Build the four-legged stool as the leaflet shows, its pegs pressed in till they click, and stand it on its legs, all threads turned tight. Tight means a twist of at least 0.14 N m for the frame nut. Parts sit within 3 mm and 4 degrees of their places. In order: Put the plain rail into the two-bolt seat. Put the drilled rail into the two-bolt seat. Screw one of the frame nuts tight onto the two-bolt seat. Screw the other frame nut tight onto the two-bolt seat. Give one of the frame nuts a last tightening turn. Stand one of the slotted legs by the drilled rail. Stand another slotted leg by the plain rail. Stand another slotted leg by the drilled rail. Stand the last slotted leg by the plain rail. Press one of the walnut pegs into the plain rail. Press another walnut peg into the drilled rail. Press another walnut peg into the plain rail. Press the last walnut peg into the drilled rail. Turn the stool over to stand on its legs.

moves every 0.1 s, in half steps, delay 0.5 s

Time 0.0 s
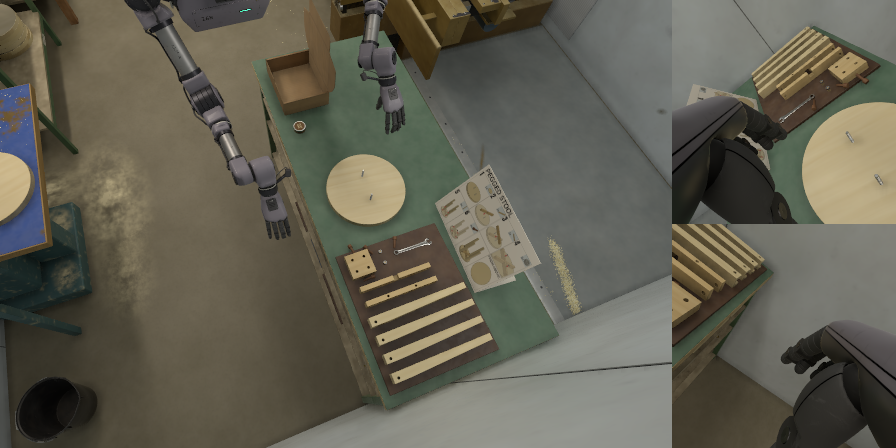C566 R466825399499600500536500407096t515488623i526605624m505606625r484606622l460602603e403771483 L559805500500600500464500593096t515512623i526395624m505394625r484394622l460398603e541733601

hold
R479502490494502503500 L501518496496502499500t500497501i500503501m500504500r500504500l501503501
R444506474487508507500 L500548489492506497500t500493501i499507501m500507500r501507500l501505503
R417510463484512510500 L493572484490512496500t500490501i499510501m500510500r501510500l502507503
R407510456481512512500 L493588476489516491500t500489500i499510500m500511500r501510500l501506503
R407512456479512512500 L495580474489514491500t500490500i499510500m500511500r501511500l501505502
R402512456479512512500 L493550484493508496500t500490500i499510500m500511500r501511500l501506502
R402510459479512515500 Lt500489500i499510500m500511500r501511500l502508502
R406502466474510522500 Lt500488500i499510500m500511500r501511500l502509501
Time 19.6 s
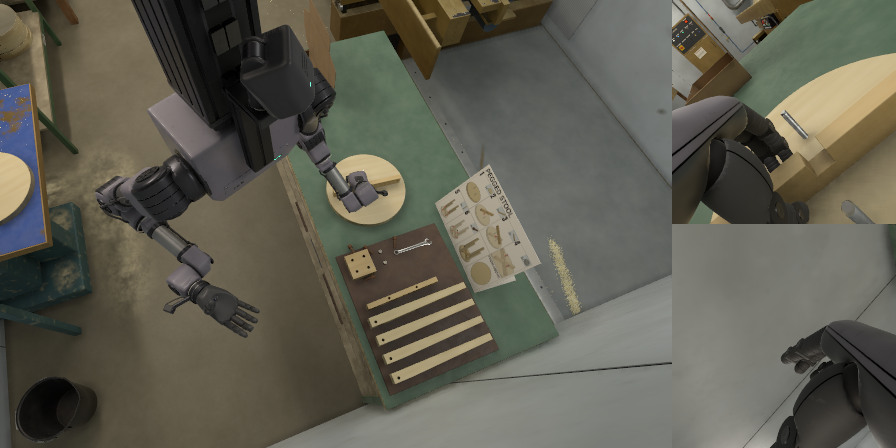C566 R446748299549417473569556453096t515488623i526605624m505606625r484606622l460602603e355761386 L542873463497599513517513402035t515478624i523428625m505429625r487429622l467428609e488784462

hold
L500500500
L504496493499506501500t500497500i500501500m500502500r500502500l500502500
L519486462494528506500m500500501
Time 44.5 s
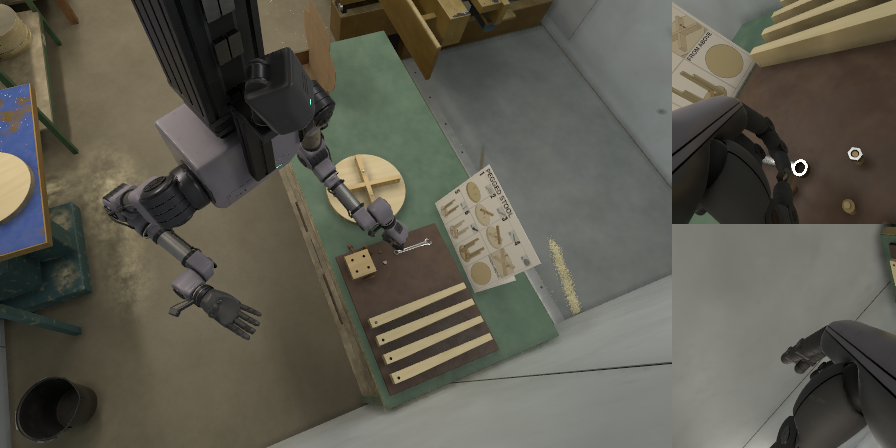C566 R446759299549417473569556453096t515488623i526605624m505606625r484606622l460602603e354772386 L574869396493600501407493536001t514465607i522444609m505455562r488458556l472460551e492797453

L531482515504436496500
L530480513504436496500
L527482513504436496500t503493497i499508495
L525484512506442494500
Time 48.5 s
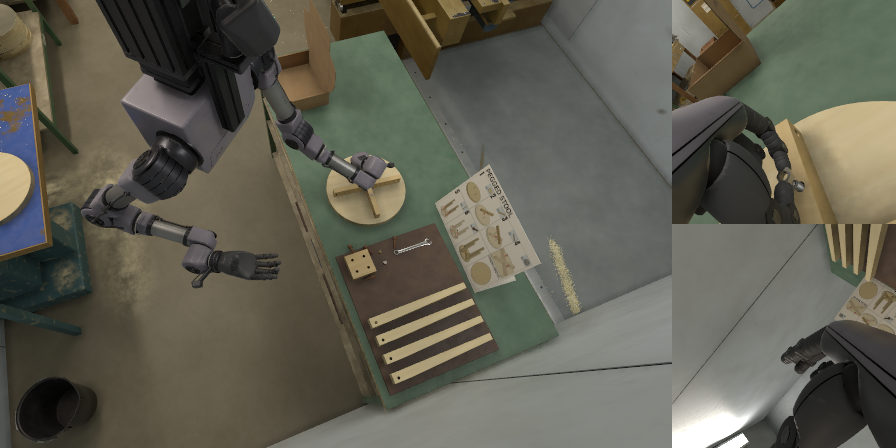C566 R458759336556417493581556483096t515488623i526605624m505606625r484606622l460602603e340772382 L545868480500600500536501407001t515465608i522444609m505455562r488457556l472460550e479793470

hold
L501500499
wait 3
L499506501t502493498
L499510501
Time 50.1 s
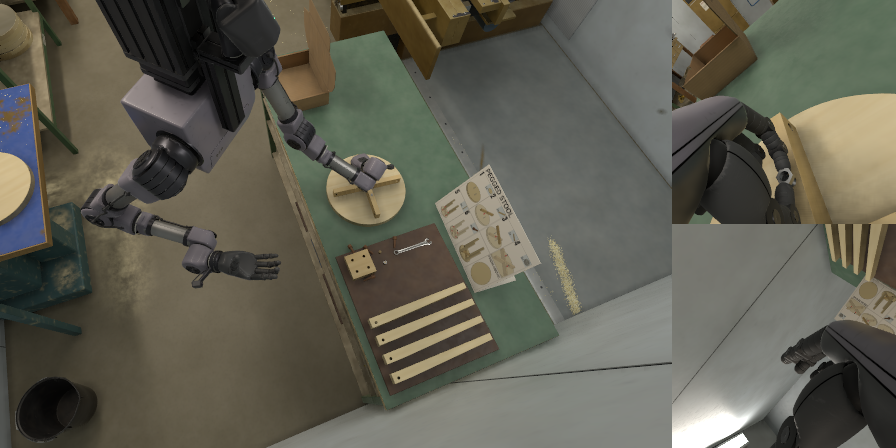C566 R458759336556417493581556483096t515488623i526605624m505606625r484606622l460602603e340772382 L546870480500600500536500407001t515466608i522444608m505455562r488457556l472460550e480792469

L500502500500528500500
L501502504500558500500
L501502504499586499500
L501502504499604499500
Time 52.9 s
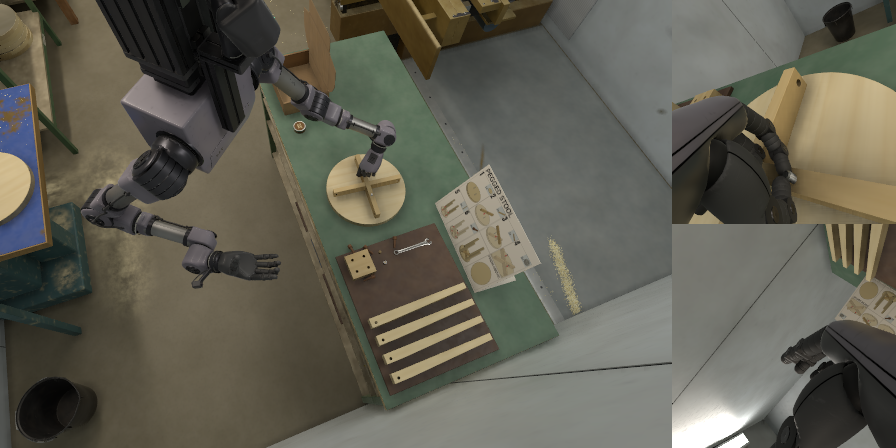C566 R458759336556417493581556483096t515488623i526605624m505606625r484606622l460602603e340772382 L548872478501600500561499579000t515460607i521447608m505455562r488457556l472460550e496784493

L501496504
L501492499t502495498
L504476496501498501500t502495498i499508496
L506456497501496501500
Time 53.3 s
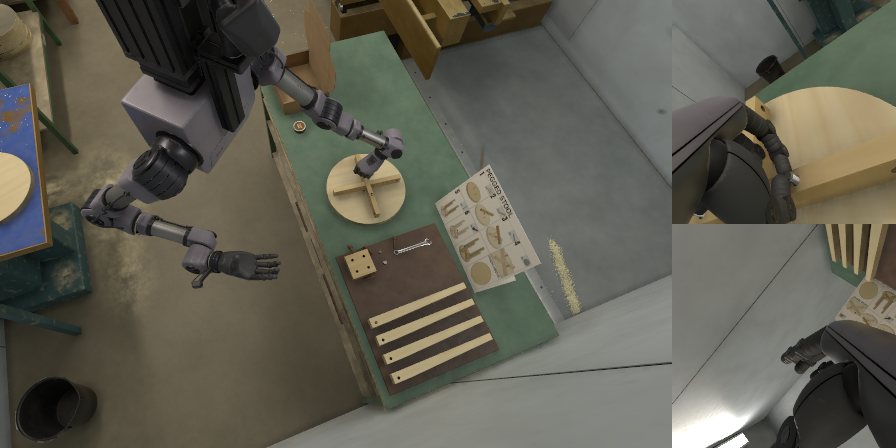C566 R458759336556417493581556483096t515488623i526605624m505606625r484606622l460602603e340772382 L547871478500600499586500550000t515459606i521449608m505455562r488457556l472460550e504779482

L504458499504476501500t502494497
L504478496510448504500t502493497i499507495
L510492493513428507500
L514500495514418509500
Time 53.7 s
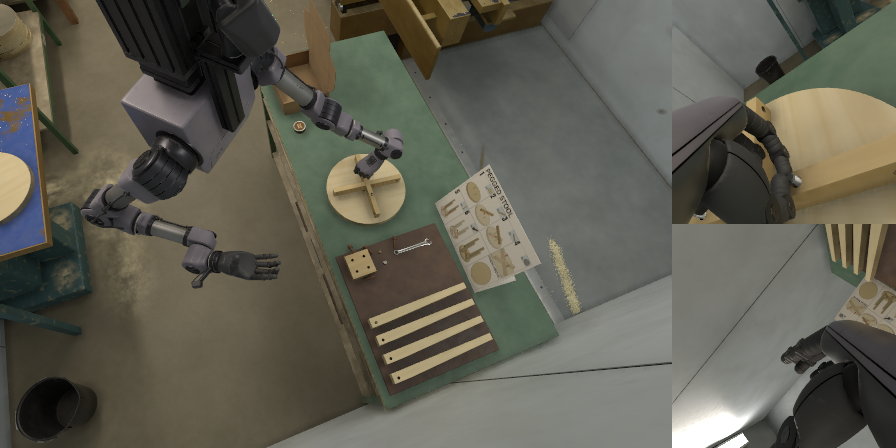C566 R458759336556417493581556483096t515488623i526605624m505606625r484606622l460602603e340772382 L547871478500600500586500550000t515458607i521450609m505455562r488457556l472460550e503780482

L516502496514412509500
L517502497513410510500
L516502499513410510500t502498499i500503498m500499498r500499498l500499499
L517502500510412510500t501500500i500501499m500500501r500500501l500500501
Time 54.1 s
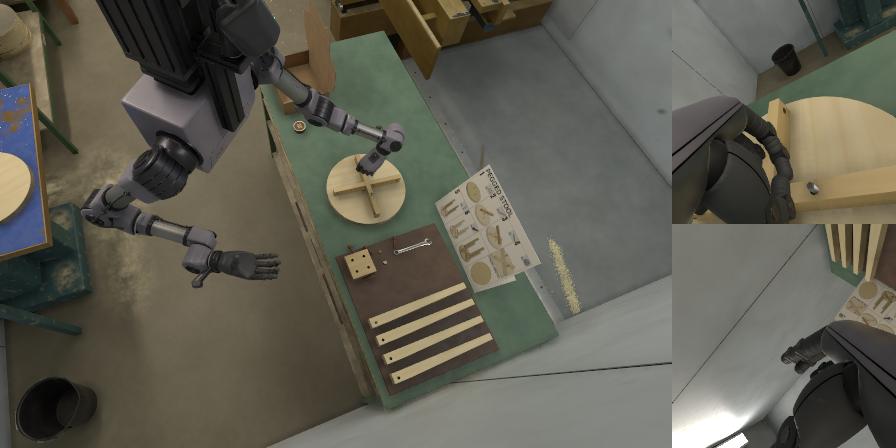C566 R458759336556417493581556483096t515488623i526605624m505606625r484606622l460602603e340772382 L548863477498600504574499567000t515458607i521450609m505455562r488457556l472460550e497784489

L516504499508408511500m500501503r500501503l500501502
L517502503507410510500m500501505r500502504l500502503
L515502504506410509500r500501503l500501503
L514504506506412509500m500500503
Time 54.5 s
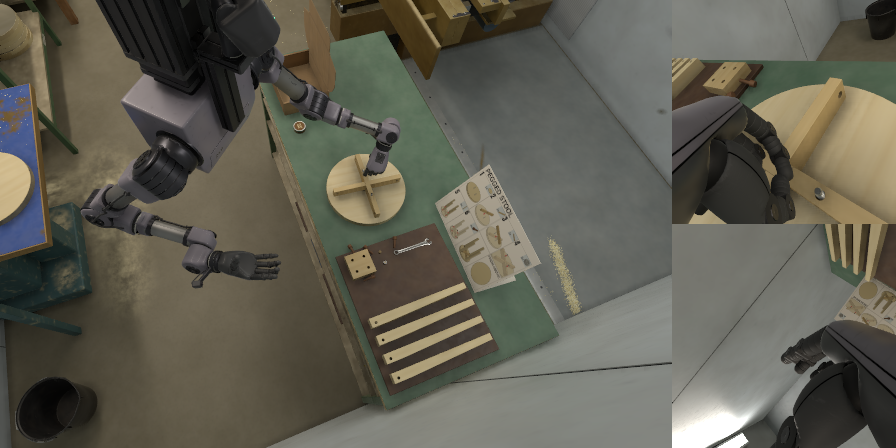C566 R458759336556417493581556483096t515488623i526605624m505606625r484606622l460602603e340772382 L551863476486598510519493598000t514458607i521450609m505455562r488457556l472460550e491786497

L513504504503412509500r500500501
L511502506501414507500t501500500r500500501
L510502510500416506500i500501499
L510502510497418506500
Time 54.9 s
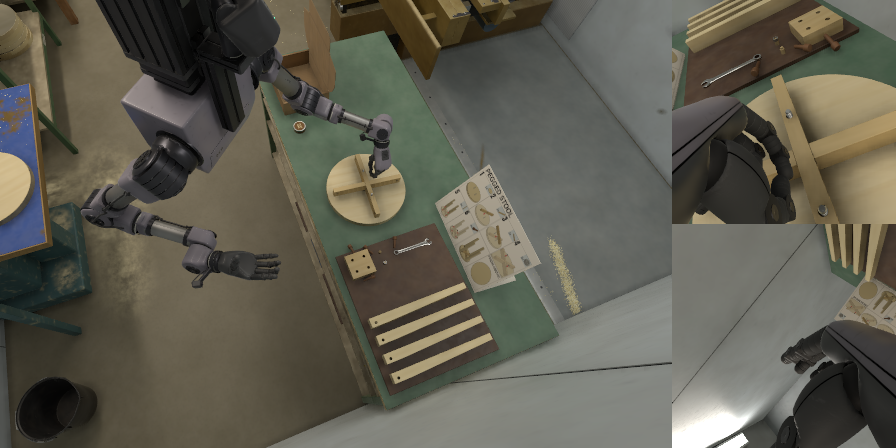C566 R458759336556417493581556483096t515488623i526605624m505606625r484606622l460602603e340772382 L554863476472596503455484588000t514459607i521450610m505456565r488458558l472461552e483788504

L508504509496418504500
L507504510497420503500l500500501
L506504509496418504500
L504502507494420503500
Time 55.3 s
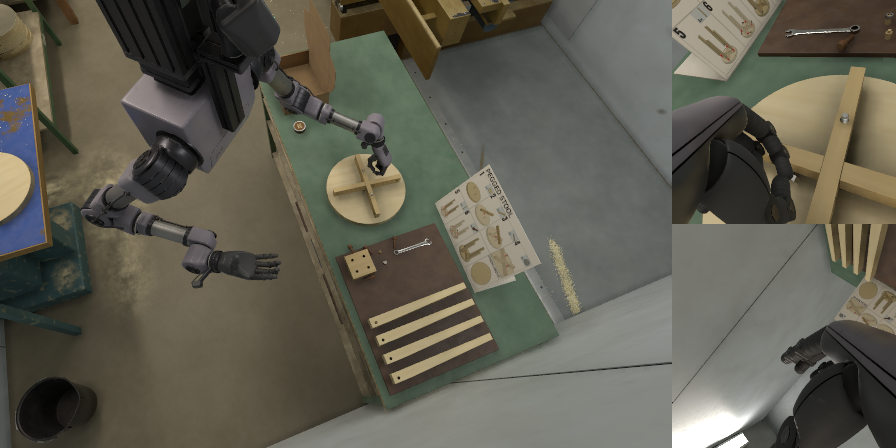C566 R458759336556417493581556483096t515488623i526605624m505606625r484606622l460602603e340772382 L557864477468594485412477542000t514459607i521450610m505456568r488458560l473461554e474791506

L503502506497440500500
L500502503500472500500
hold
hold
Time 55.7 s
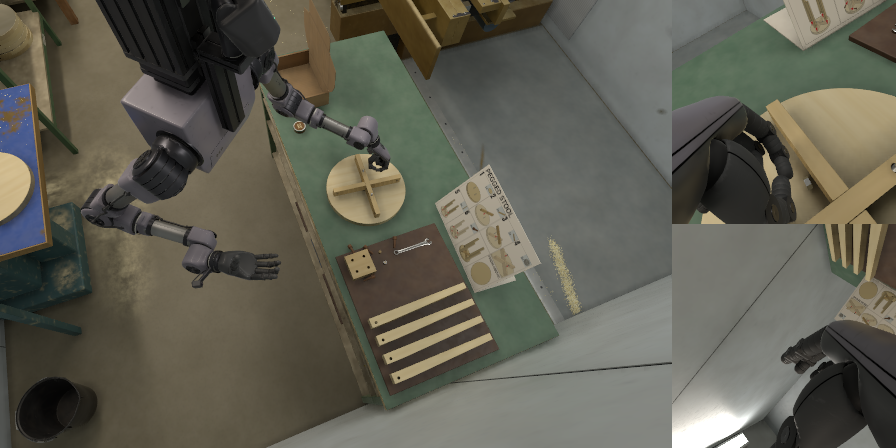C566 R458759336556417493581556483096t515488623i526605624m505606625r484606622l460602603e340772382 L559864478480592466405473484000t515459608i521449609m505456568r488458560l473461554e467793504

hold
Lt505498500i500497502m500501502
Lt522488501i502472512m500503517r500503508l500501501
Lt538474495i505441510m500476550r500496536l501502519
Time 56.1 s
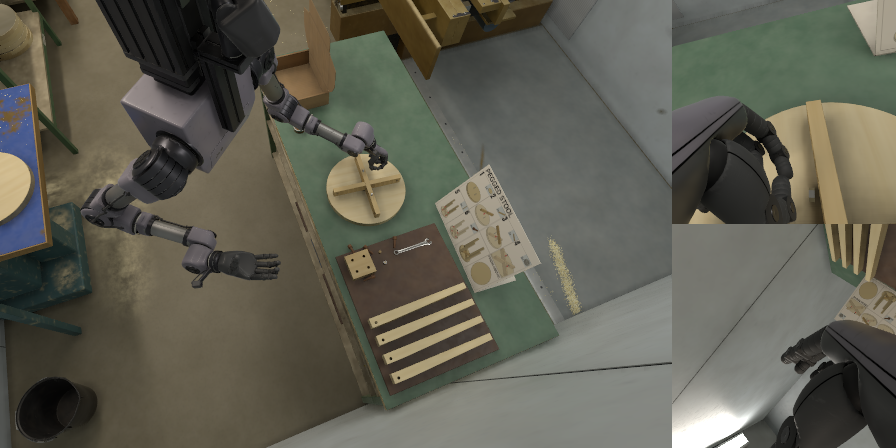C566 R458759336556417493581556483096t515488623i526605624m505606625r484606622l460602603e340772382 L560864479495591458420471447000t515459608i521449609m505456568r488458560l473461555e463795500

Lt540461483i508421490m500422551r497457558l496478545
Lt524455471i506440480m500391515r492402534l487432540
Lt503461471i504469481m500414484r491401500l483417510
Lt494476482i501490491m500471486r495447485l489447492
Lt496492494i500500499m500498497r499489491
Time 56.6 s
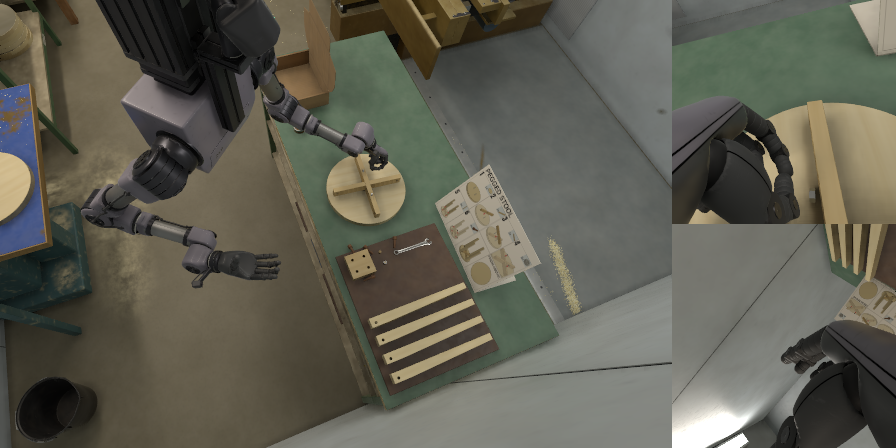C566 R458759336556417493581556483096t515488623i526605624m505606625r484606622l460602603e340772382 L560864479495591458420471447000t522457609i522442614m505458572r489459562l473461555e463795500

Lt497506505i497523518m500527515r501509506l500499499
Lt493522511i494556527m500570511r505551515l504517508
Lt483535511i492578521m500594477r508589491l512558504
Lt471544502i494565507m500571455r507582459l515571478
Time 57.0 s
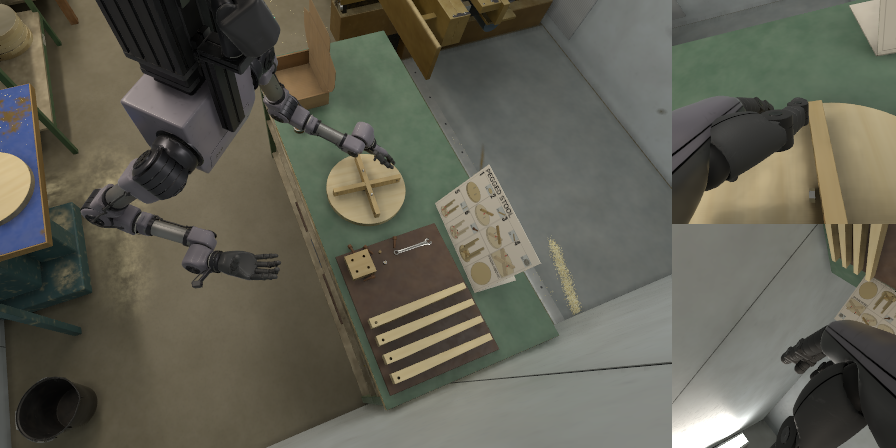C566 R458759336556417493581556483096t515488623i526605624m505606625r484606622l460602603e340772382 L560864479495591458420471447034t564408583i530363604m505357612r482374614l461403603e463795500

Lt472536496m500531459r503544448l510553459
Lt480522494m500506484l504521467
Lt490510497i500502499m500502493l501504487
Lt496503497i500502499m500501495r500500497l500501494
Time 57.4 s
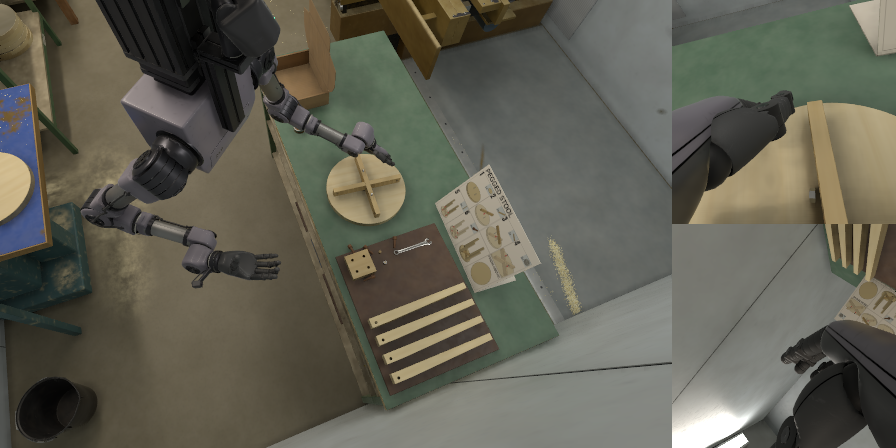C566 R458759336556417493581556483096t515488623i526605624m505606625r484606622l460602603e340772382 L560864479495591458420471447008t556407582i527383619m505384624r482378614l458390595e463795500

L499508496t498502498i500505499
L495524489r500500499l500499497
L492534483i500504499
L492534483499500499500i500501500
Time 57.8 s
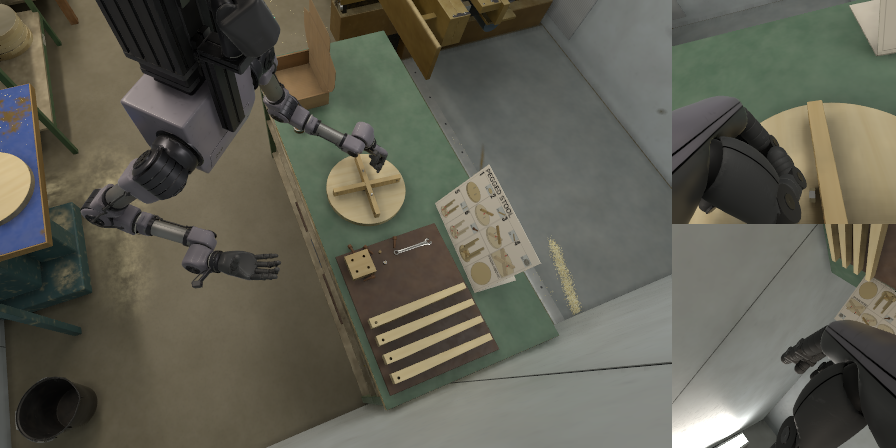C566 R458759336556417493581556483096t515488623i526605624m505606625r484606622l460602603e340772382 L560864479495591458420471447000t526452584i521447626m505456580r489460569l473462565e463795500

L495524489
hold
L500502500
hold
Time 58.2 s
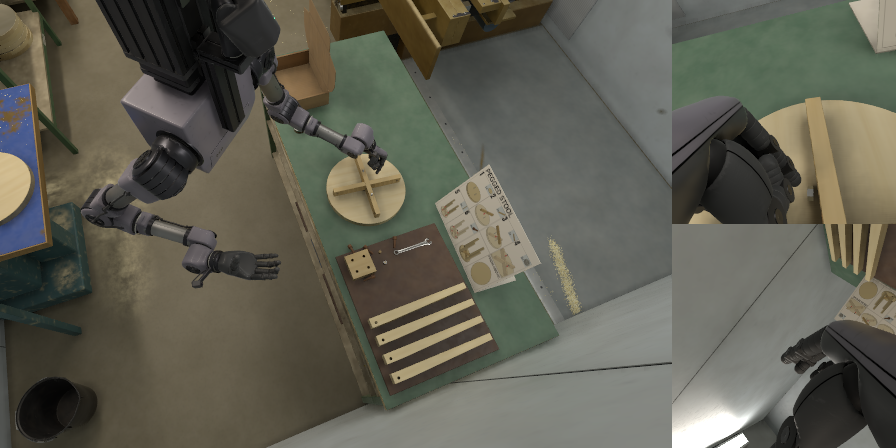C566 R458759336556417493581556483096t515488623i526605624m505606625r484606622l460602603e340772382 L560867478495591458420471447000t521456581i520452625m505457575r489460566l473463560e463796498

hold
L503504500
L507514502501500501500
L508516503
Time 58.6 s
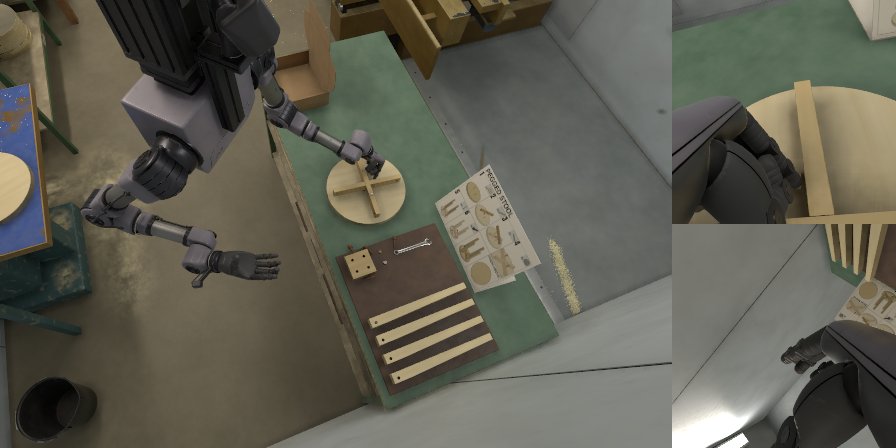C566 R458759336556417493581556483096t515488623i526605624m505606625r484606622l460602603e340772382 L558872475496590457420471447000t521456580i520453625m505457575r489460566l473462560e463796495

L504512501
L500508503
L496508504
L496506507
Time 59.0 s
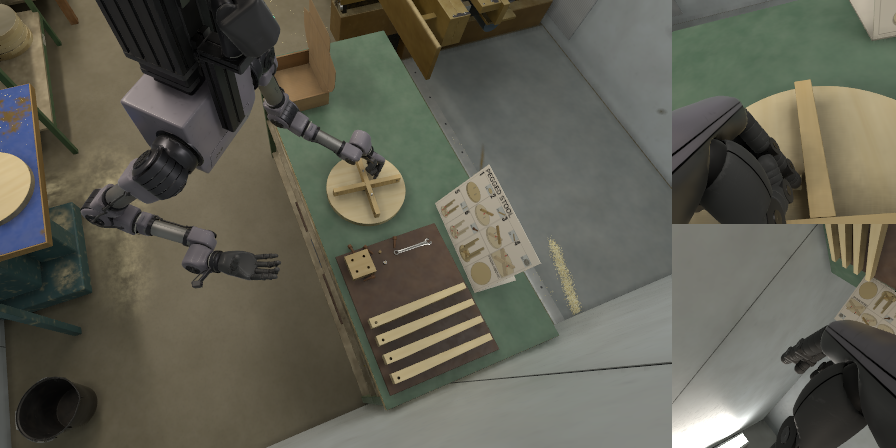C566 R458759336556417493581556483096t515488623i526605624m505606625r484606622l460602603e340772382 L559873476495591458420471447000t521456580i520453625m505457575r489460566l473462560e463796495

L493506510i500497501
L494506511i500496501
L496506513
L496502513
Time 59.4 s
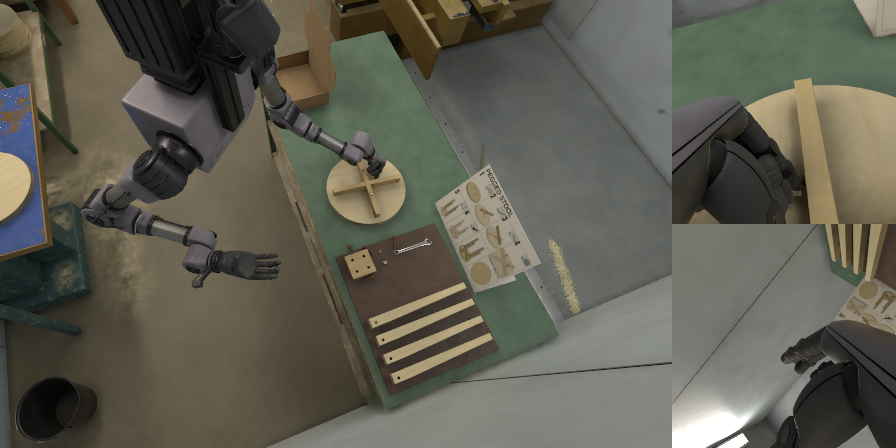C566 R458759336556417493581556483096t515488623i526605624m505606625r484606622l460602603e340772382 L560875476495591458420471447000t521456580i520455624m505457575r489460566l473462560e466796494

L497492514
L497492511i500498501
L500496506
hold
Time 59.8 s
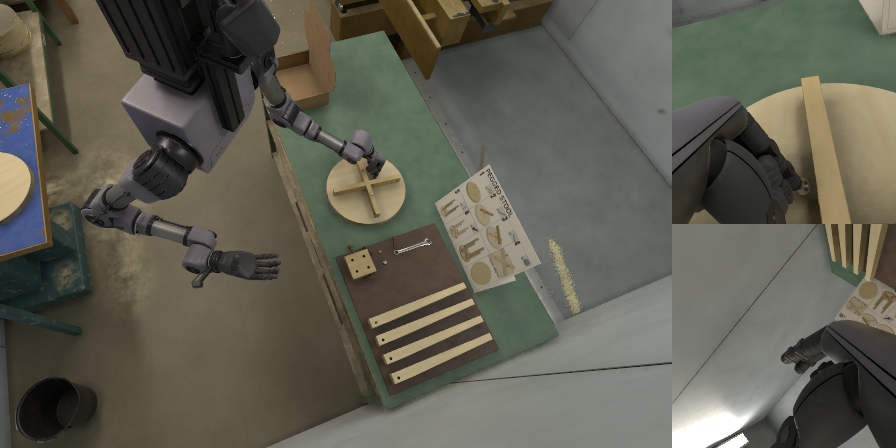C566 R458759336556417493581556483096t515488623i526605624m505606625r484606622l460602603e340772382 L560876478495591458420471447000t521456580i520454624m505457575r489460566l473462560e465796495

hold
L500500497
L500504489
L502508482
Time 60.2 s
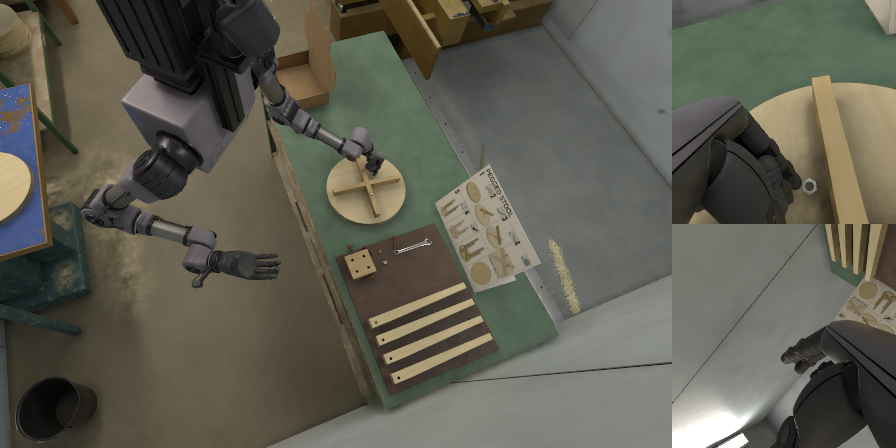C566 R458759336556417493581556483096t515488623i526605624m505606625r484606622l460602603e340772382 L559875481495591458420471447000t521456580i520454624m505457575r489460566l473462560e465796498

L502510484
L502510493
L501510501
L504506507
L505504514
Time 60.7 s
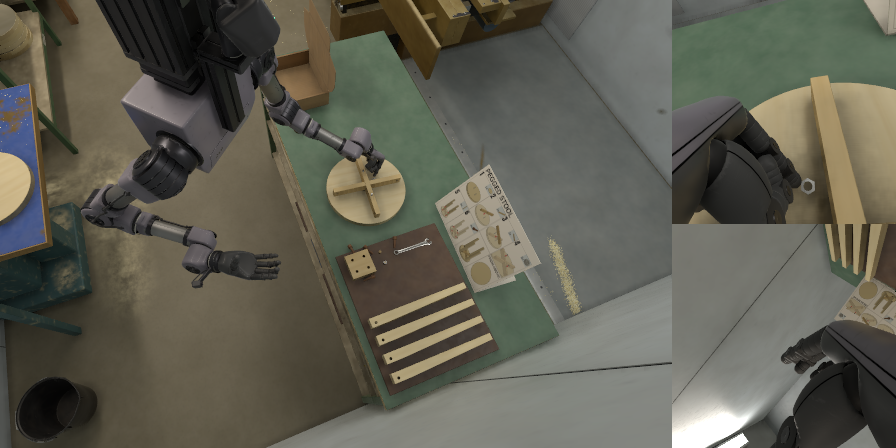C566 R458759336556417493581556483096t515488623i526605624m505606625r484606622l460602603e340772382 L559875480495591458420471447000t521456580i520452625m505457575r489460566l473462560e465796497

L508502523
L511502528
L512502530i500496502
L512502530i500495502
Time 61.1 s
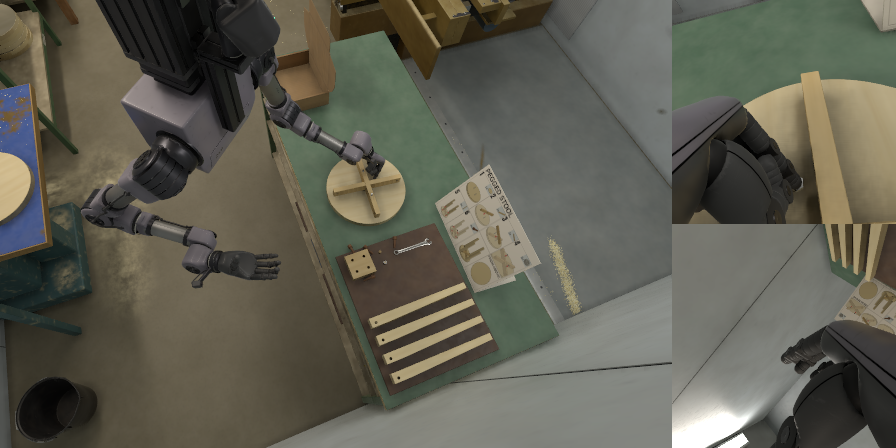C566 R458759336556417493581556483096t515488623i526605624m505606625r484606622l460602603e340772382 L559877478495591458420471447000t521456580i520454624m505457575r489460566l473462560e466796494

L511502528
L510500524500500500500i500496502
L507496518i500494502
L503484509i500494502
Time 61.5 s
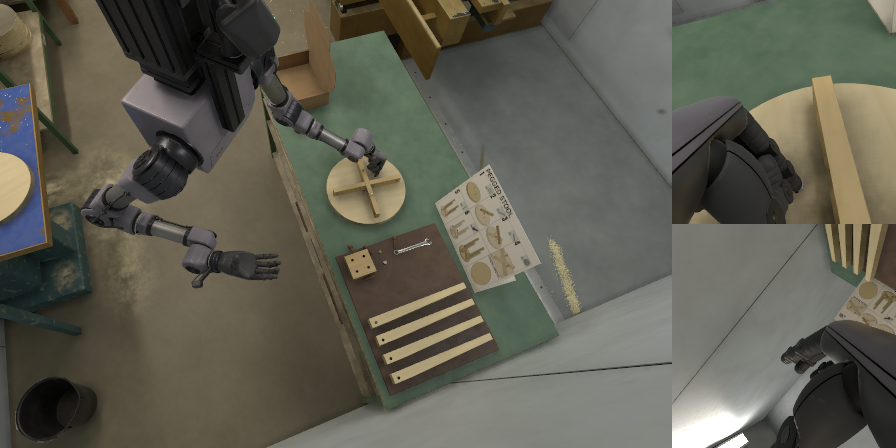C566 R458759336556417493581556483096t515488623i526605624m505606625r484606622l460602603e340772382 L561877482495591458420471447000t521456580i520456623m505457575r489460566l473462560e468795497

L500472503504498499500
L499468499514490500500i500499500
L500472494523480503500i500502499
L502476493527476502500i500502499
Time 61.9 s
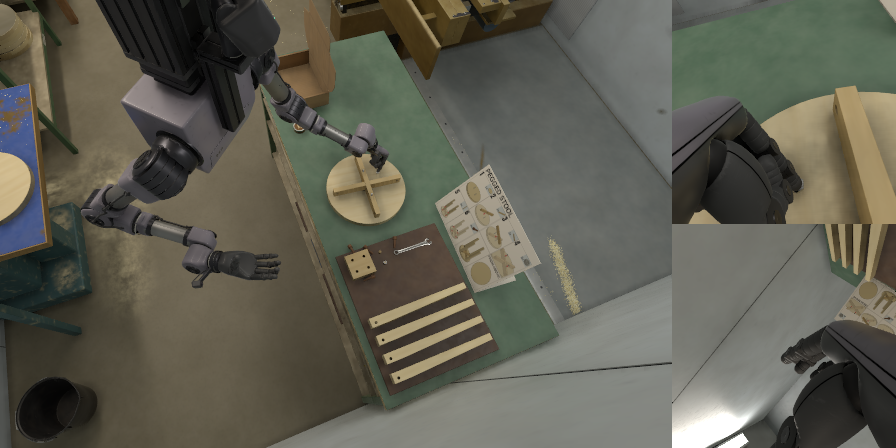C566 R458759336556417493581556483096t515488623i526605624m505606625r484606622l460602603e340772382 L564877488495591458420471447000t521456580i520455624m505457575r489460566l473462560e471794499

L502478493528476500500i500498501
L500480492530476502500i500498501
L500480492528476503500
L500480492528476503500
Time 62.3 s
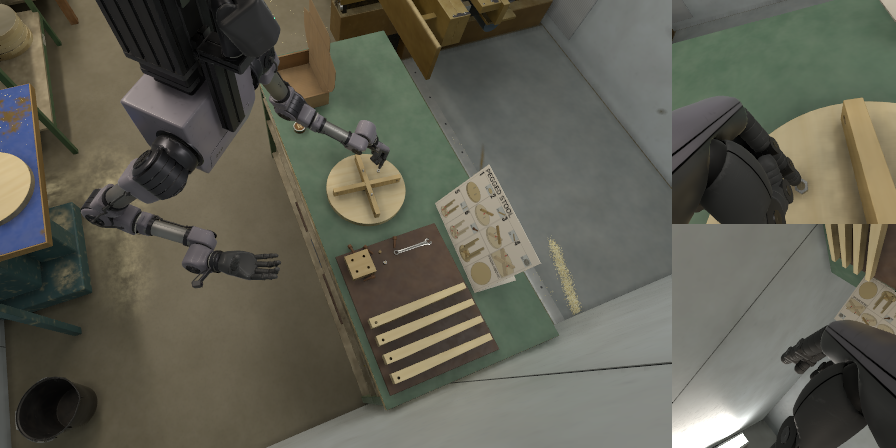C566 R458759336556417493581556483096t515488623i526605624m505606625r484606622l460602603e340772382 L564872490496592462422474443000t521456580i521451625m505457575r489460566l473462560e469794501

L500482494527478502500
L500490494517486500500
hold
L500500500501500501500
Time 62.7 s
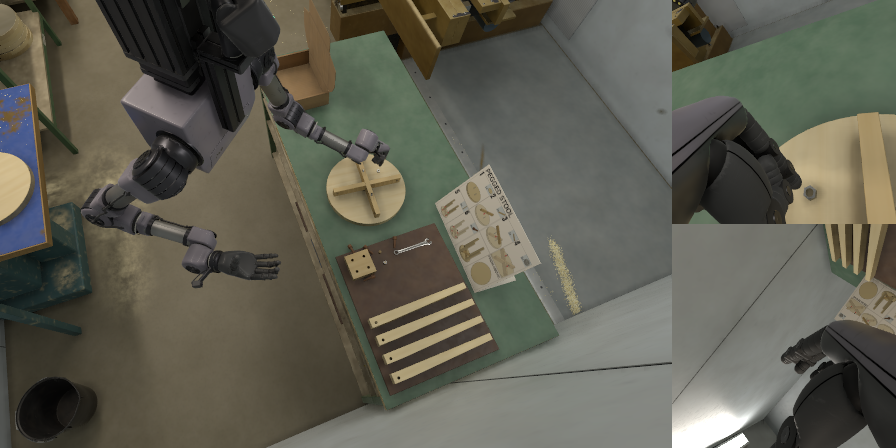C566 R458759336556417493581556483096t515488623i526605624m505606625r484606622l460602603e340772382 L564867489500598482434487426000t521456580i520453624m505457575r489460566l473462560e469796492

hold
hold
hold
Lt500500507i501492502
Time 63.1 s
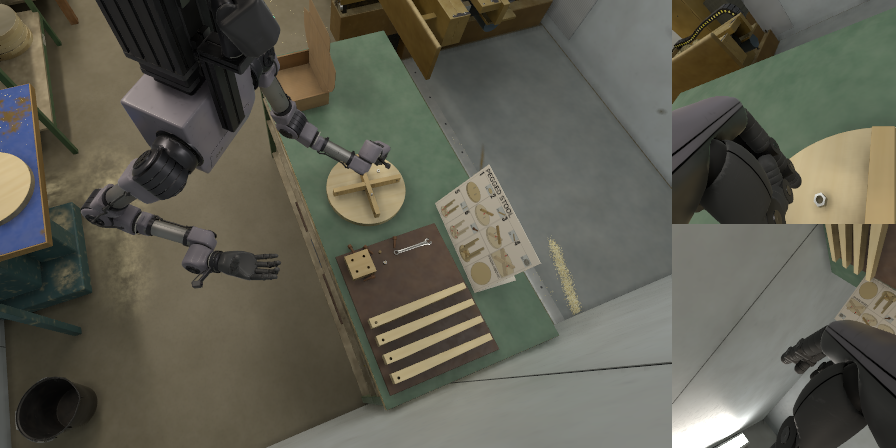C566 R458759336556417493581556483096t515488623i526605624m505606625r484606622l460602603e340772382 L565864488501600499446500416000t521456580i520453625m505457575r489460566l473462560e472796483

Lt498508529i502477505
Lt496532542i504458503
Lt495551534i505450498
Lt497545516
Lt498528501
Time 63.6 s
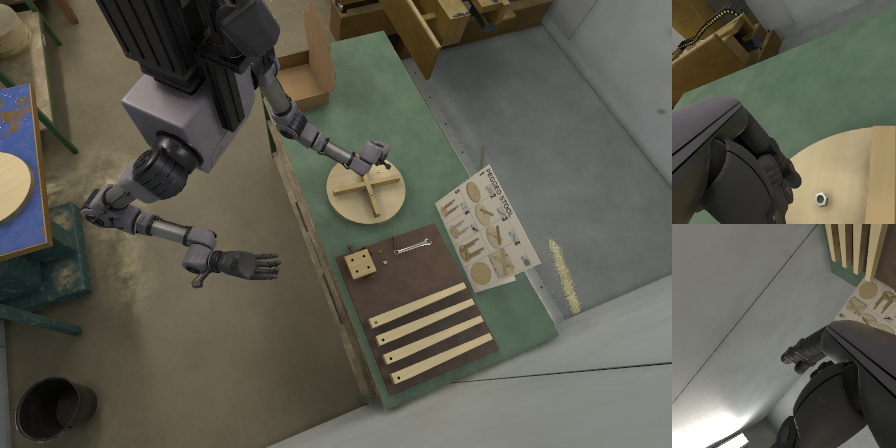C566 R458759336556417493581556483096t515488623i526605624m505606625r484606622l460602603e340772382 L564864488500600500447500415000t521456580i520453625m505457575r489460566l473462560e473796482

Lt499511498i501490497
hold
Lt500502499
L500504500t500498501i500499500
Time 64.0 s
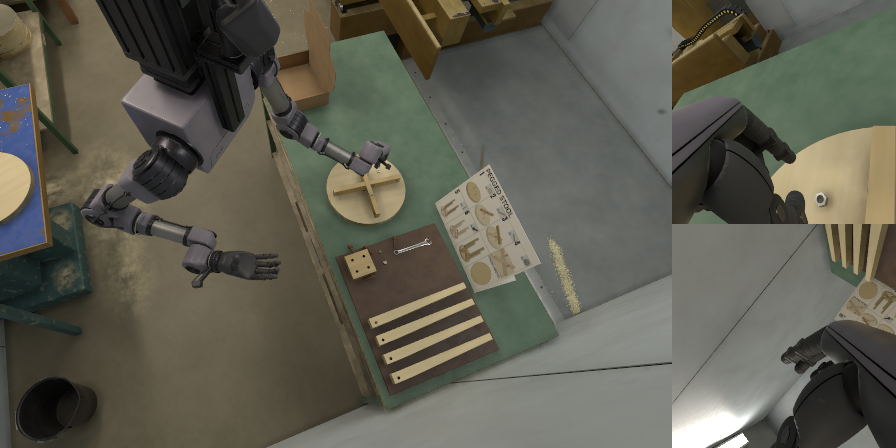C566 R458759336556417493581556483096t515488623i526605624m505606625r484606622l460602603e340772382 L565864488500600500447500416031t517483622i524417629m505457575r489460566l473462560e473796482

L500514500t500495501i500504500
L500522500500498500500t500491501i499507500
L500526500t500490501i499509500
L500526500500498500500t500489499i499509497
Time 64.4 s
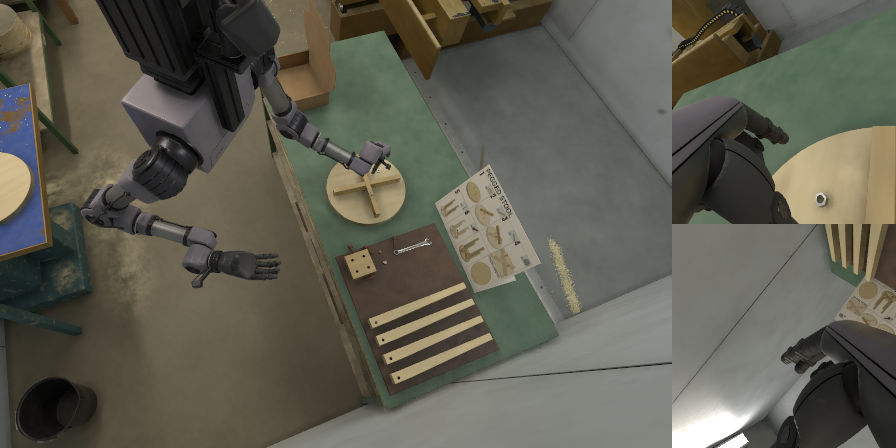C566 R458759336556417493581556483096t515488623i526605624m505606625r484606622l460602603e340772382 L565864488500600500446500416068t515511623i525399626m505457575r489460566l473462560e473796482

L499526499t500489493i499510492
L500524497500498500500t500489489i499510488
L501524499500496500500t500490486i499510487
L500522500t500490489i499509491
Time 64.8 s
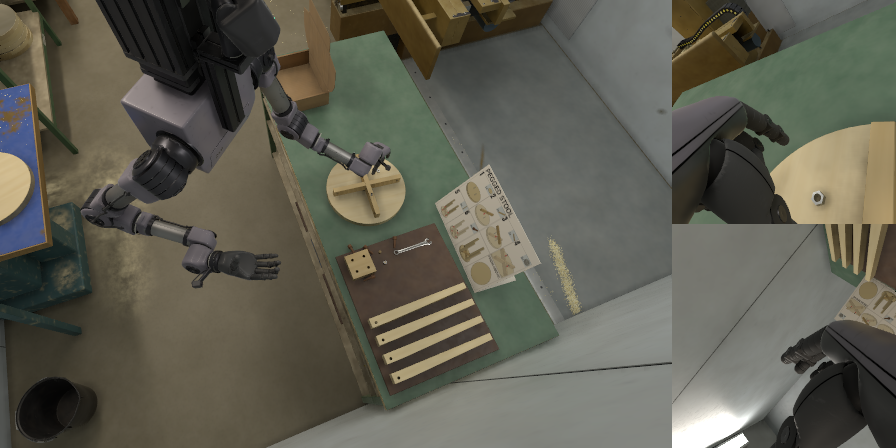C566 R458759336556417493581556483096t515488623i526605624m505606625r484606622l460602603e340772382 L565866488500600500447500415061t515506624i525403626m505457575r489460566l473462560e474796482

L500514500t500490494i499509496
Lt500490498i499510499
L500500500t500494500i499505500
Li499505500
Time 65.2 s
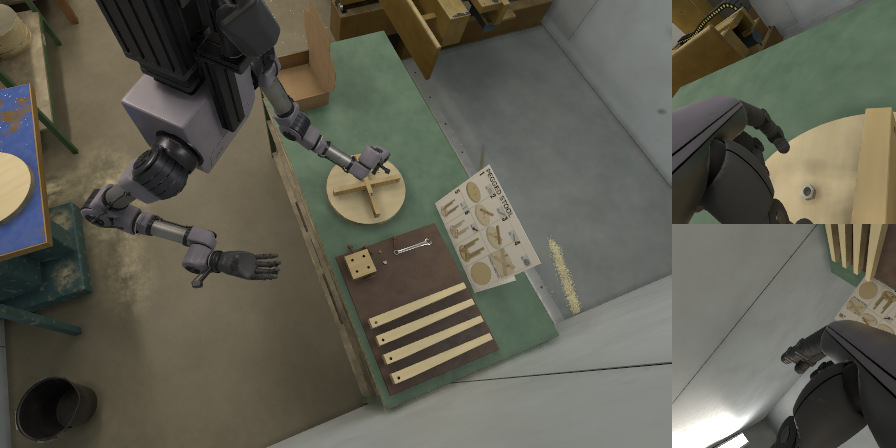C566 R458759336556417493581556483096t515488623i526605624m505606625r484606622l460602603e340772382 L565872488500600500448500414039t515491619i524417618m505457575r489460566l473462560e476795480

Li500504500
Lt500499500
Lt500498500
Lt500497500
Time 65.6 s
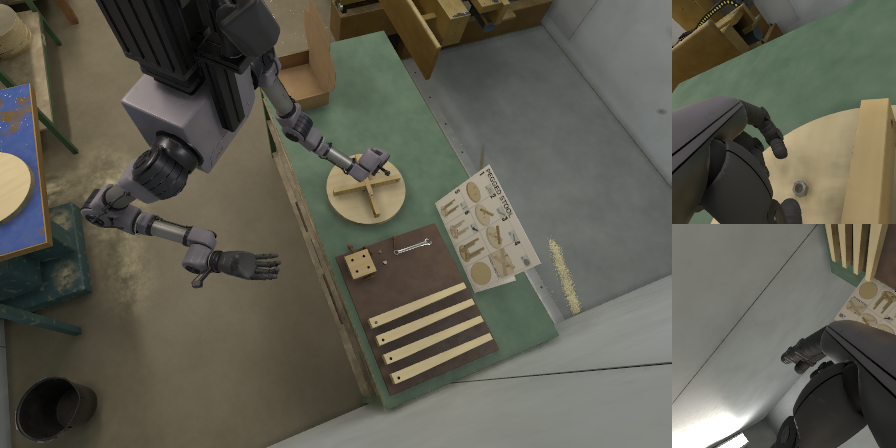C566 R458759336556417493581556483096t515488623i526605624m505606625r484606622l460602603e340772382 L565875488500600500449500414021t515479608i523429610m505457575r489460566l473462560e478794478

Lt500499499i500502499m500500499l500500499
Lt500501500i500499500l500501500
Lt500499500
Li500499500
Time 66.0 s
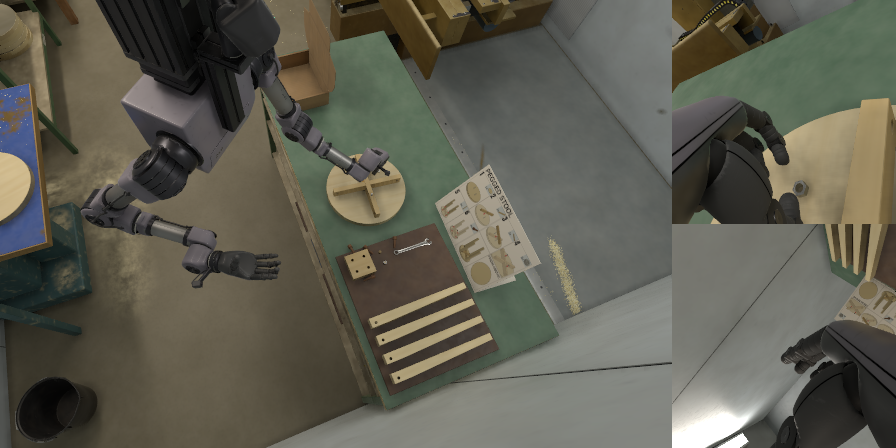C566 R458759336556417493581556483096t515488623i526605624m505606625r484606622l460602603e340772382 L565875488500600500449500414014t516475609i522435610m505457575r489460566l473462560e478794479

L500506500t500498500
L499522501l500499500
L499532501
L500528500
L501518499
hold
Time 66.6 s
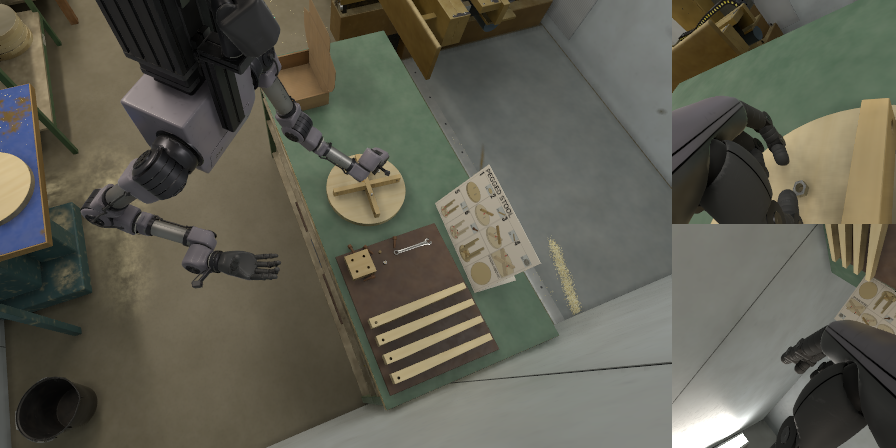C566 R458759336556417493581556483096t515488623i526605624m505606625r484606622l460602603e340772382 L565875488500600500449500414012t516473609i523435609m505457574r489460566l473463560e478794479

hold
hold
Lt500497500i500504500
Lt500496500
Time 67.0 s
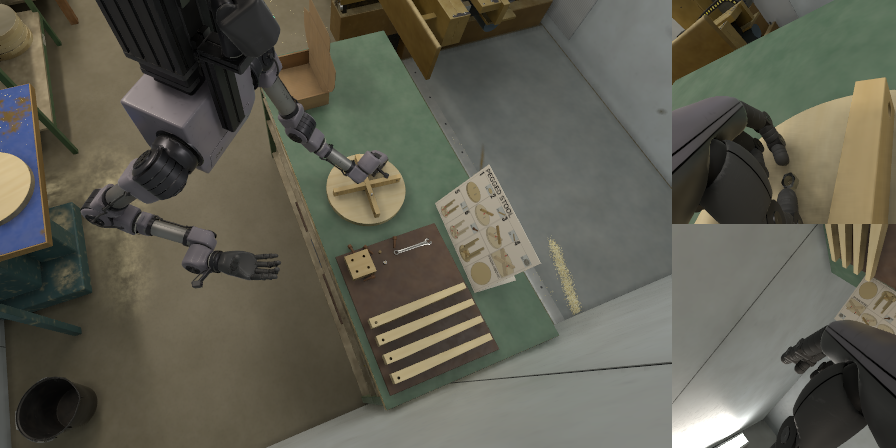C566 R458759336556417493581556483096t515488623i526605624m505606625r484606622l460602603e340772382 L565881488500600500449500414011t516472608i522435609m505457574r489460566l473462560e481793477

Li500505500
Lt500497500i500505500
hold
Lt500498500i500505500
Lt500501500i500501500
Lt500499499i500502499m500500499r500500498l500500499
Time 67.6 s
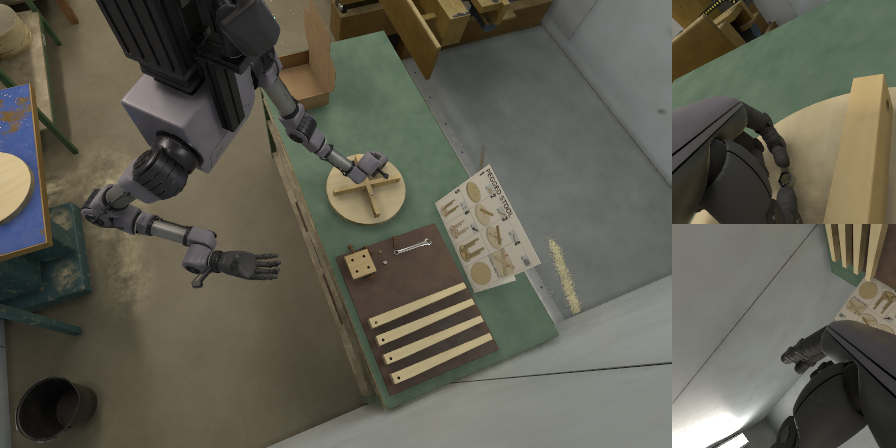C566 R458759336556417493581556483096t515488623i526605624m505606625r484606622l460602603e340772382 L565881488500600500449500414007t516470608i522438609m505457574r489460566l473462560e481793476

Lt501496498i500503497m500500497r500500497l500500497
Li500503498r500500497
Lt501495498i500505498m500500497r500500497
Lm500500497r500500497l500500498
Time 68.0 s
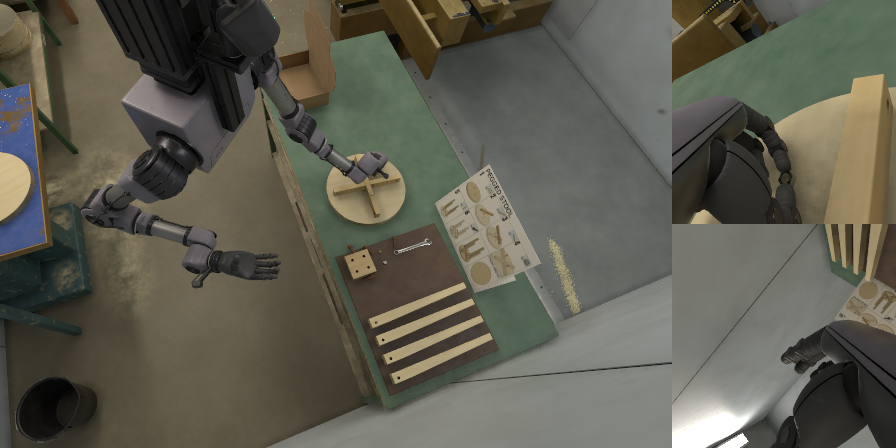C566 R458759336556417493581556483096t515488623i526605624m505606625r484606622l460602603e340772382 L565881488500600500449500414003t516467608i522443610m505457574r489460566l473462560e481793476

Lm500500497r500500497l500500498
Lm500500497r500500497l500500498
Lm500500497r500499497l500500498
L500496500
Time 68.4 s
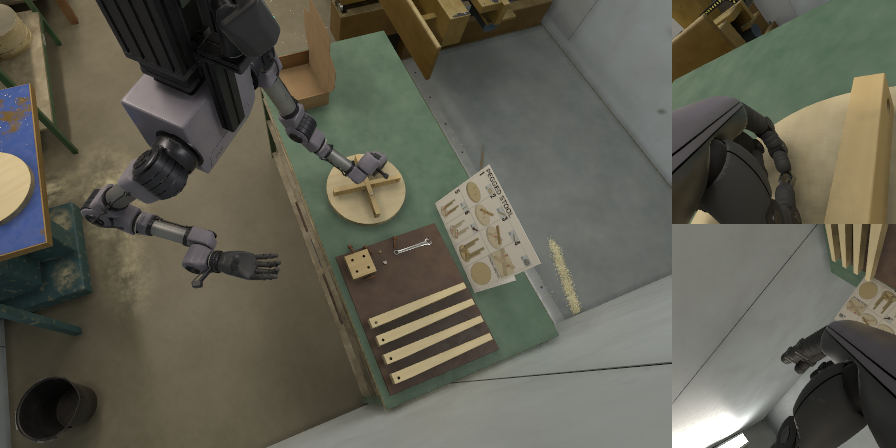C566 R458759336556417493581556483096t515488623i526605624m505606625r484606622l460602603e340772382 L564882488500600500449500414002t516467608i522444609m505457571r489460563l473462557e481793476

L500488500m500500497r500499498l500499498
L500484500
L500484500500498500500
L499474501500490500500m500499498r500499499l500499498
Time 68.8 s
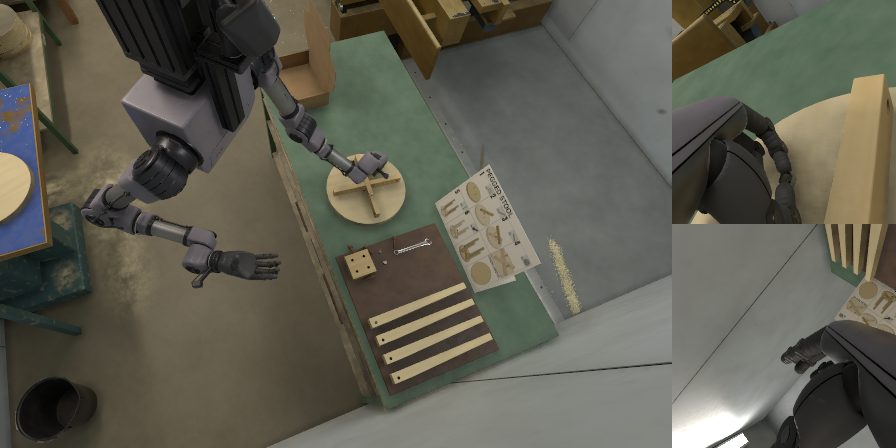C566 R458759336556417493581556483096t515488623i526605624m505606625r484606622l460602603e340772382 L565881488500600500449500414002t516467608i522444609m505457567r489460559l473462555e481793476

L500460500500480500500
L500452500500472500500
L499452499500468500500
L492460494500466500500
